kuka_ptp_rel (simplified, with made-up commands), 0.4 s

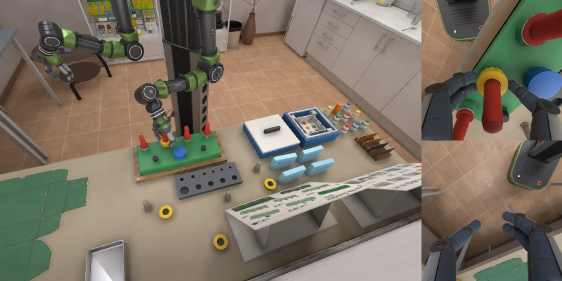R joints 20 -6 128 -29 -92 -140, 397 -390 212, 0 0 -100, -37 93 0, 37, tips 0 -28 146, 12 27 147, -12 26 147. L joints -17 -15 115 -41 -101 -93, 370 208 95, 1 0 -100, 20 98 0, 52, tips 0 35 145, 12 -34 147, -12 -33 146. Torso joints 773. Base. Camera 778 655 814, -56 -29 -78, -50 86 4

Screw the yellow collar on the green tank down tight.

R: PTP_REL {A1 0.03, A2 -0.08, A3 0.12, A4 0.02, A5 0.00, A6 -0.02}
R: GRIP(37.6)
L: PTP_REL {A1 0.12, A2 0.21, A3 -0.18, A4 -0.03, A5 -0.90, A6 1.24}
L: GRIP(40.3)
L: SET_thumb({thumb_x 0.0, thumb_y -9.6, thumb_z -1.2})
L: SET_index({index_x 0.0, index_y 6.3, index_z -0.9})
L: SET_middle({middle_x 0.0, middle_y 5.8, middle_z -0.9})
